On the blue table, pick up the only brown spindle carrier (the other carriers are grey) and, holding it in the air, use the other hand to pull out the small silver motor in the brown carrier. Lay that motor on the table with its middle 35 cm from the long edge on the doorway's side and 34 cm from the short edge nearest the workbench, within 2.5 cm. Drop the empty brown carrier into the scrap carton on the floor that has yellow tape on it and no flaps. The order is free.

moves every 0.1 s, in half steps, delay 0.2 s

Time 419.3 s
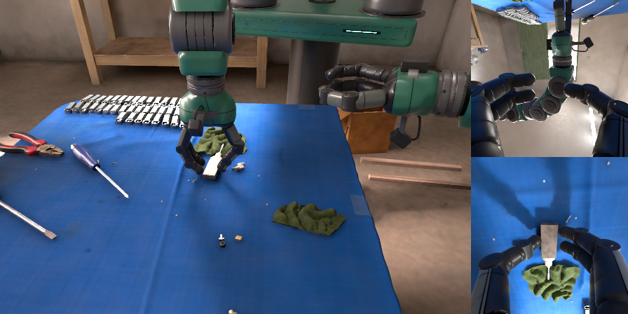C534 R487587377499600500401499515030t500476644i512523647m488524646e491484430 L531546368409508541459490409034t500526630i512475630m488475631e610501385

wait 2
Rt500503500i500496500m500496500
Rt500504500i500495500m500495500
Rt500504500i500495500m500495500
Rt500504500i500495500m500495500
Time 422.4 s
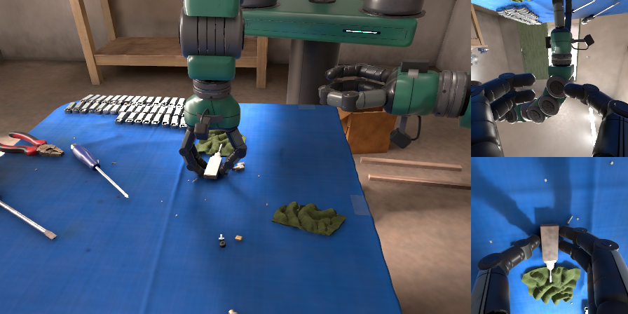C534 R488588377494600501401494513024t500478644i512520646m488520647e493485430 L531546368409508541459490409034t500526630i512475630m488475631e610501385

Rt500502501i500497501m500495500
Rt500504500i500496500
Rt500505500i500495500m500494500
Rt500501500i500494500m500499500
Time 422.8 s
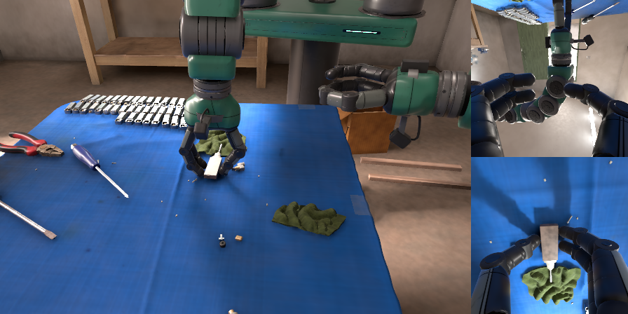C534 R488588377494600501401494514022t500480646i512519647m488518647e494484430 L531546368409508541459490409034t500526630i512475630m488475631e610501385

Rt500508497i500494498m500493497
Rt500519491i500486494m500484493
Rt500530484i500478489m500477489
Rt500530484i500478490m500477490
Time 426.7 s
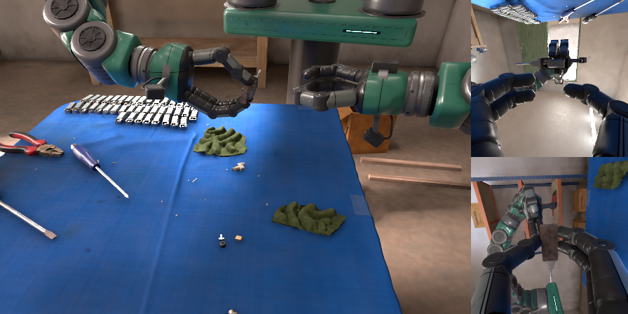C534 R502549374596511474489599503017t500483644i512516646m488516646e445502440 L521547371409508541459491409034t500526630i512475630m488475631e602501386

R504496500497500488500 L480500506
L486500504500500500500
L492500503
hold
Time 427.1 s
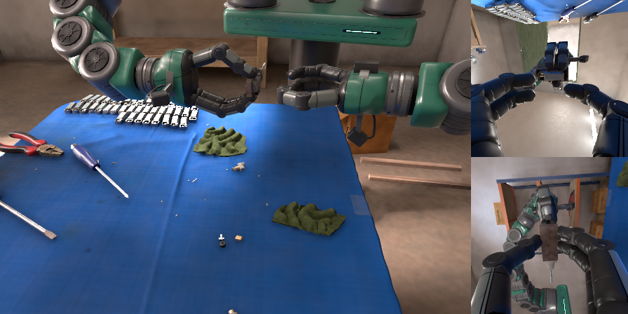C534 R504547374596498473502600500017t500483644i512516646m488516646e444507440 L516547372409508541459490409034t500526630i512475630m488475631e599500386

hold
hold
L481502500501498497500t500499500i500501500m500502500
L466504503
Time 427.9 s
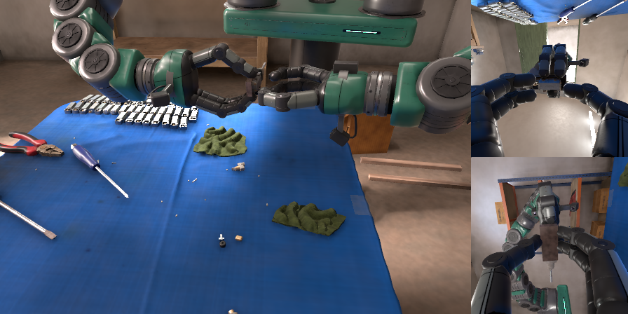C534 R504547374596498473502600500017t500483644i512516646m488516646e444507440 L509548373409509540459492409032t500525630i512476630m488476630e595500387

Rt500527486i500477489 L489500502
hold
hold
hold
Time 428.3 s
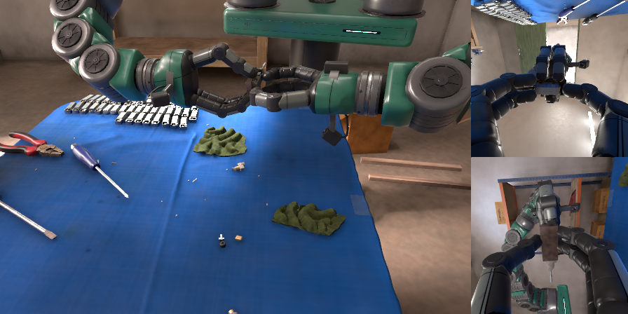C534 R504547374596498473502600500017t500483644i512516646m488516646e444507440 L507548373409509540460492409031t500525630i512476630m488477630e592500387

L496502500499496498500
L492502503499492498500
L493500504
L495500503500498500500
hold
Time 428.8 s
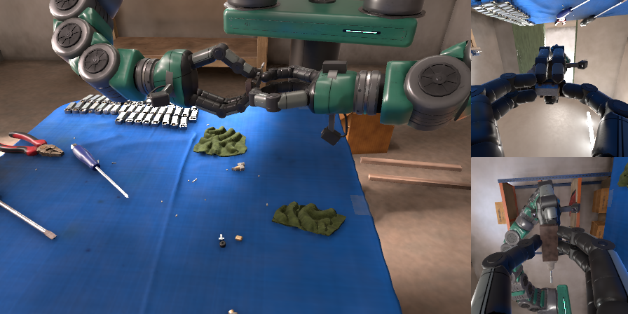C534 R503547374596498473502600500017t500483644i512516646m488516646e444507440 L506549373408510537462491408031t500525629i512476630m488477630e592499388

hold
Lt500498500i500502500m500502501
Lt500496500i500505500m500504501
Lm500501501
Lt500496500i500505500m500499501
Lt500502500i500501500m500500501
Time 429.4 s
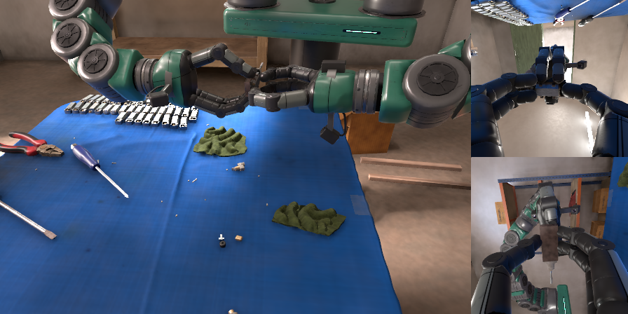C534 R503547374596498473502600500017t500483644i512516646m488516646e444507440 L506549373407510536463492407027t500522629i512479631m488478630e593498388

Lt500496497i500506497m500506498
Lt500489494i500512494m500512496
Lt500484491i500515492m500515493
hold
Lt500484492i500516492m500516493
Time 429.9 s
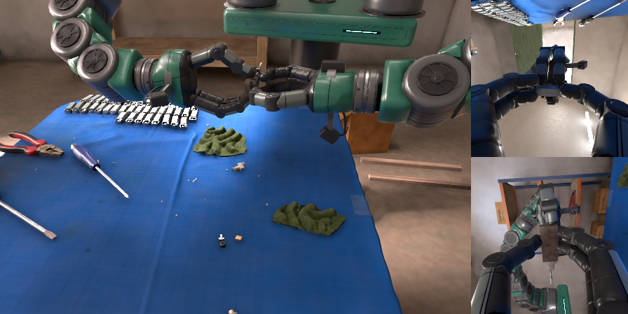C534 R503547374596498473502600500017t500483644i512516646m488516646e444507440 L506549373407510536463492407025t500521628i512480631m488478630e593498389

hold
Lm500517493
hold
L497500499
L502498499
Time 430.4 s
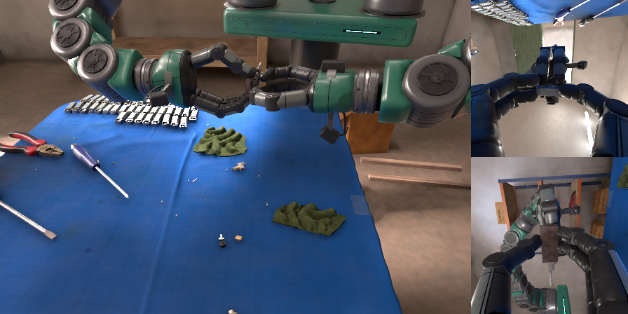C534 R503547374596498473502600499017t500483644i512517646m488516646e444507440 L506549373407510536463492407024t500520628i512480631m488478631e593498389

L505498497
L508498497
L508500497
hold
L503500498t500483491i500507498m500521490
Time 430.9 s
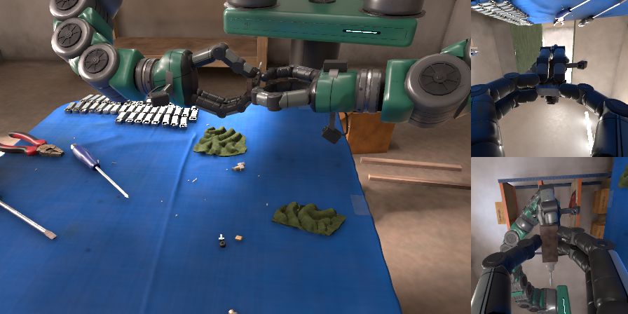C534 R504547374596498473502600499017t500482645i512516646m488516646e444507439 L507549373407510536463492407021t500520629i512485629m488478631e593498388

hold
Lt500483490i500502501m500523488
Lt500482489i500502501m500524487
L504498500
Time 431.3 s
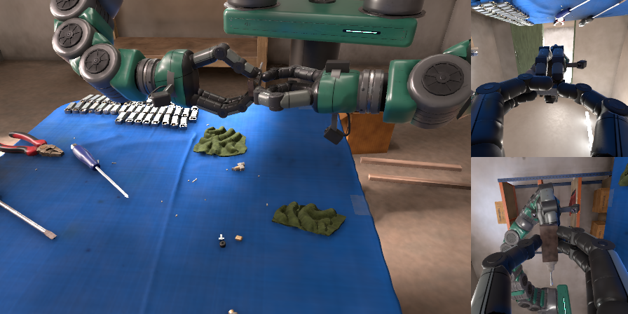C534 R504547374596498474502600500017t500482644i512516646m488516646e444507439 L508549373407510536463492408014t500518630i512496624m488476633e594498388

L509498499i500502500m500525487
hold
hold
hold
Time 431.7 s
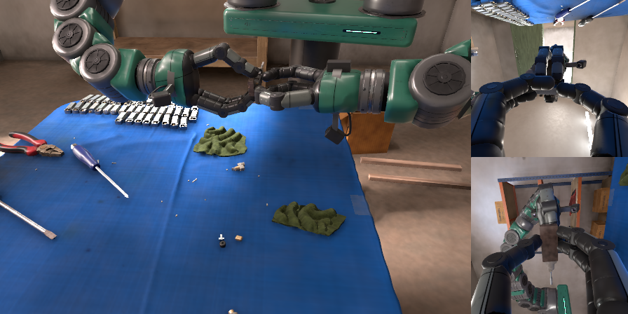C534 R504547374596498474502600500017t500482645i512516646m488516646e445507439 L508548373407510536463492408013t500517631i512498624m488476633e594498388

L508500497
L511498498
L511498498m500525485
hold
hold
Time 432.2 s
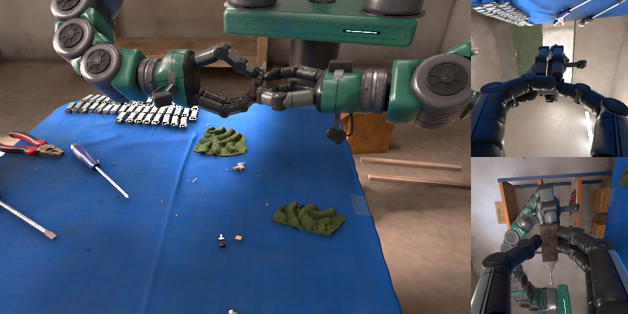C534 R505547374596498474502600500017t500482645i512516646m488516646e445507439 L509548373407510536463492408012t500517631i512499624m488477634e594498388

L512498497
L514498496
hold
hold
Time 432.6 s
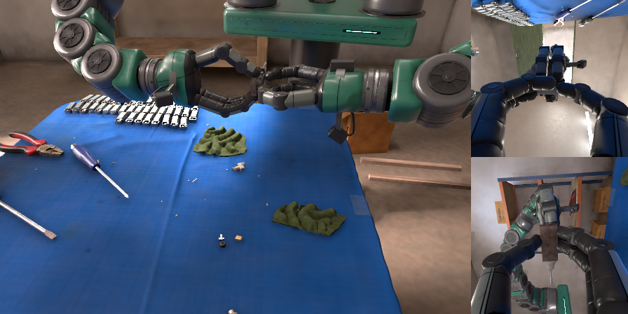C534 R505547374597498474502600500017t500482645i512516646m488516646e445507439 L509548373407510536463492408012t500517631i512499624m488477634e595498388

L514498496
L518498495
hold
Lt500481486i500504499m500518491
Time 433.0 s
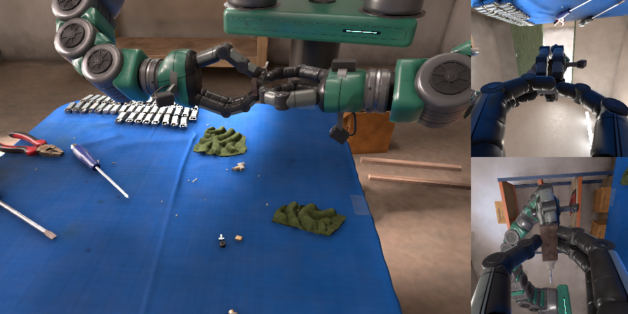C534 R505547374597498474502600500017t500482644i512517646m488516646e445507439 L510548372407510536463491408007t500515630i512499624m488484630e596498388

Lt500491496i500506499m500506501
Lt500506507i500496506m500494508
Lt500502507i500498506m500498507
Lt500501503i500498503m500497504
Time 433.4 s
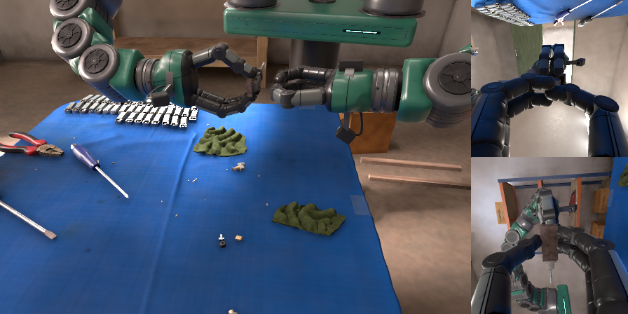C534 R504547374596498473502600500017t500482645i512516646m488516646e444507440 L512548372407510536463491407000t500504625i512498626m488497626e597498388

Lt500492495i500505497m500506497
Lt500491493i500507495m500507495
Lt500500498i500499499m500499499
Lt500513503i500486502m500487502
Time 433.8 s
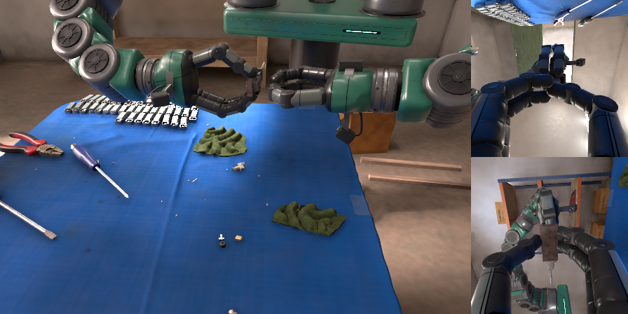C534 R504547374596498473502600500017t500482645i512516646m488516646e444507440 L512548372407510536463491407000t500503627i512497628m488496628e597498388

Lt500519503i500484502m500481502
Lt500518503i500482502m500483502
hold
Lt500505500
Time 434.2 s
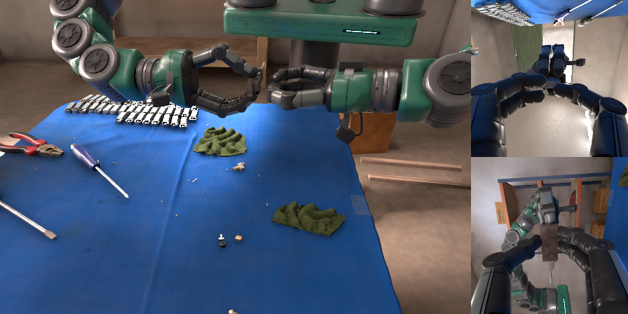C534 R504547374596498473502600500017t500482645i512516646m488516646e444507440 L512548372407510536463491407020t500520630i512483630m488481630e597498388

hold
hold
hold
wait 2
Rt500527487m500476489
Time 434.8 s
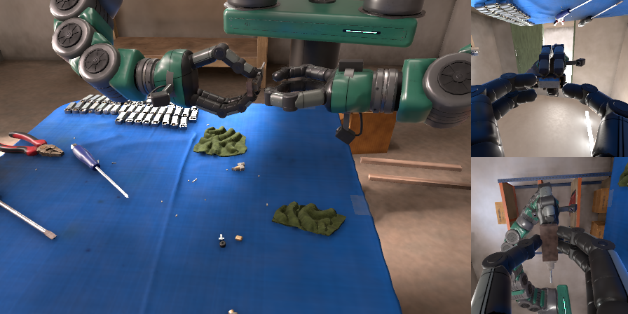C534 R504547374596498473502600500017t500482645i512516646m488516646e444507440 L512548372407510536463491407031t500525630i512477631m488477631e597498388

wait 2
L497500502500498500500
L495500503
L493500504
L493500504
L492500503
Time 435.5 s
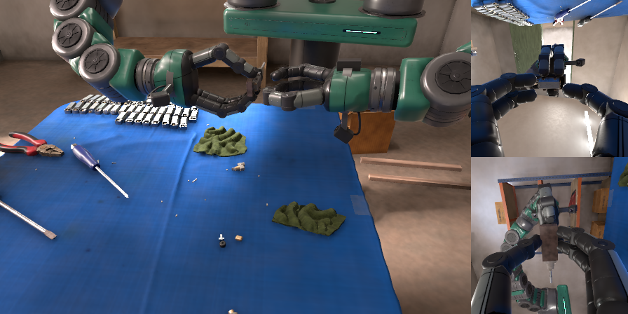C534 R504547374596498473502600500017t500482645i512516646m488516646e444507440 L511548372407510535464491407031t500525630i512477631m488477631e597497388

L491502501
L489502502
L489502502
L489500502
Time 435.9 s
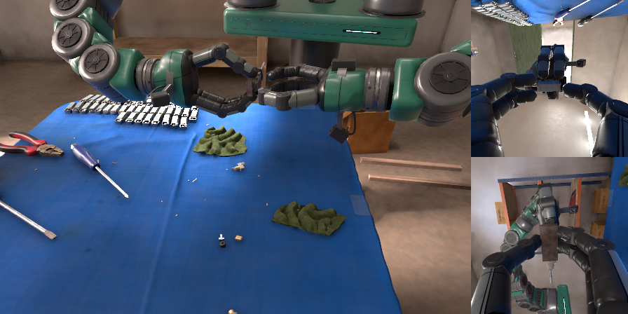C534 R504547374596498473502600500017t500482645i512516646m488516646e444507440 L509548373407510535464491407031t500525630i512477631m488477631e595498388

L489502502
L491500504
L492500503
L494500502
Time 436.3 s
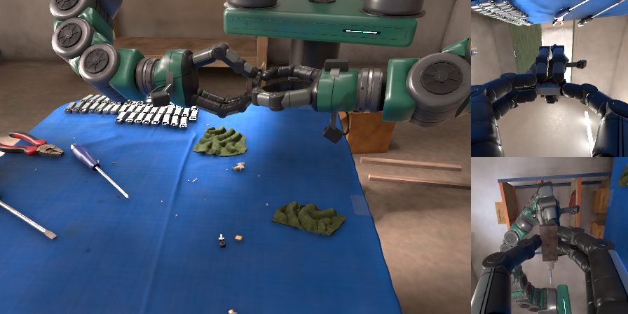C534 R504547374596498473502600500017t500482645i512516646m488516646e444507440 L507549373407510535464491407031t500525630i512477631m488477630e593498389

hold
hold
Lt500495500i500504500m500503501
Lt500494500i500505500m500504501
Li500505500m500505501
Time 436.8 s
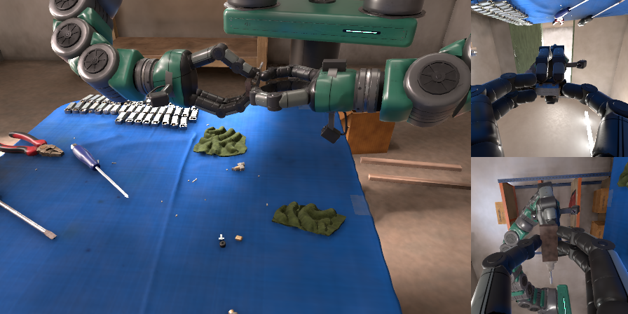C534 R503547374596498473502600500017t500482645i512516646m488516646e444507440 L506548373407510535464491407030t500524629i512477631m488477630e593498389

Lt500501500i500501500m500501500
Lt500494497i500507497m500507497
Lt500488493i500512494m500512494
Lt500483490i500515492m500515493
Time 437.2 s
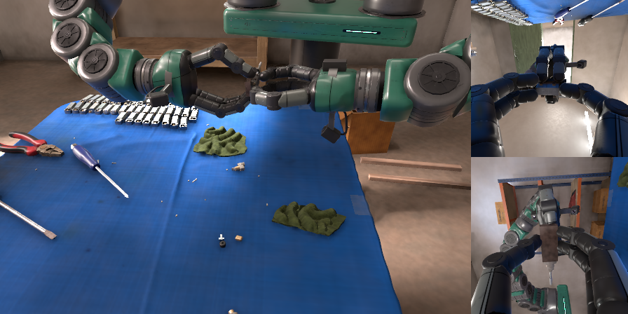C534 R503547374596498473502600500017t500482645i512516646m488516646e444507440 L506548373407510535464491407025t500521629i512479631m488478631e593498389

Lm500515492
Li500516492m500517492
hold
hold
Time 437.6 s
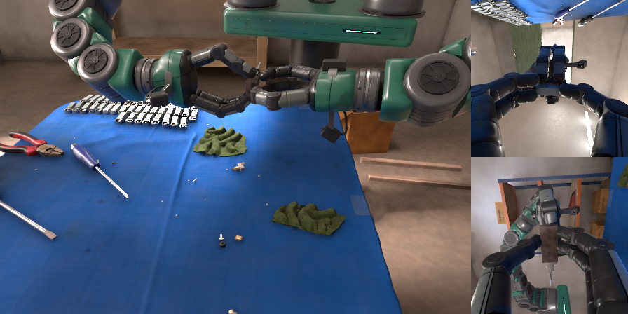C534 R503547374596498473502600499017t500482645i512516646m488516646e444507440 L506548373407510535464492407024t500520629i512480631m488478631e593498389

L500500500
L504500500
L508500497
L508500497
L506500498
Lt500483490i500507497m500520489
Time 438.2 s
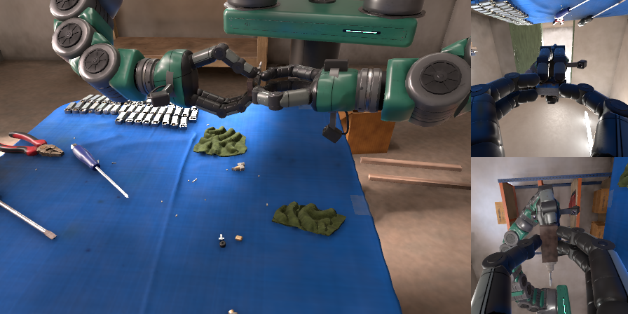C534 R504547374596498473502600499017t500482645i512516646m488516646e445507439 L507548373407510535464492407022t500520629i512484630m488478631e594498389

hold
Lt500482490i500502501m500522489
hold
Lt500482489i500502501m500523488
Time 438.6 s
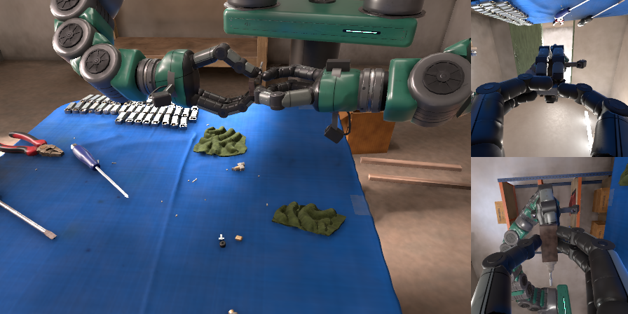C534 R504547374596498474502600500017t500482645i512516646m488516646e445507439 L508548373407510535464492407015t500518630i512496624m488477632e594498389

L503500501
L502500496
L503500491
Lt500481488i500502499m500526486
hold
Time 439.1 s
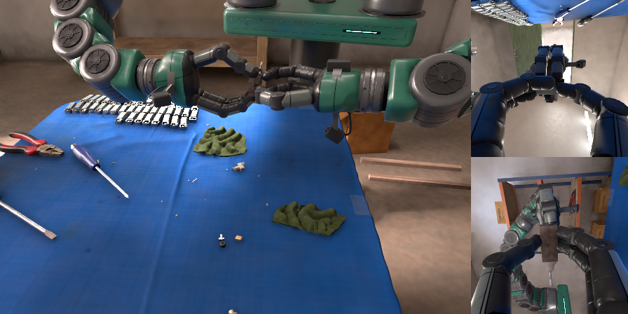C534 R504547374596498474502600500017t500482645i512516646m488516646e445507439 L508548372407510536463492407012t500516630i512498625m488476633e594498388

Lm500528484
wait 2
L503500493
L502500489
L502500489
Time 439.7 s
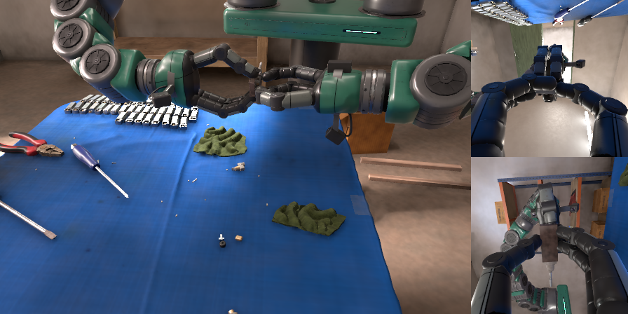C534 R504547374596498474502600500017t500482645i512516646m488516646e445507439 L508548372407510536463492407011t500515631i512500624m488475634e594499388

hold
Lt500485489
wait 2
L504498500
L507498503m500530482
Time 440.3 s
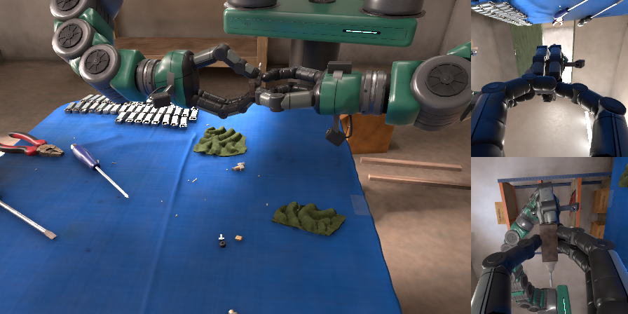C534 R504547374596498473502600500017t500482645i512516646m488516646e445507439 L508548371407510536463492407010t500514631i512500624m488474635e594499388

L506500506
L505500508
L505500511
L506500513
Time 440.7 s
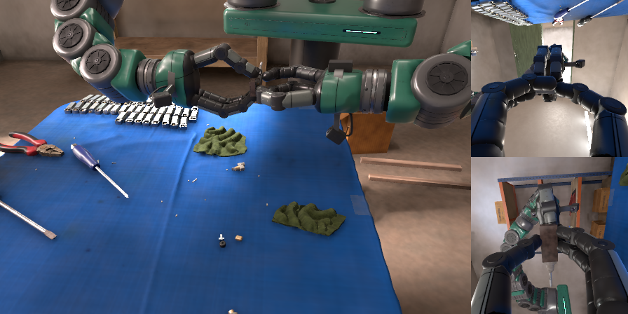C534 R504547374596498474502600500017t500482645i512516646m488516646e445507439 L508548372407510535464492407011t500515631i512500624m488475634e594498388

hold
hold
Lt500480487m500526483
hold
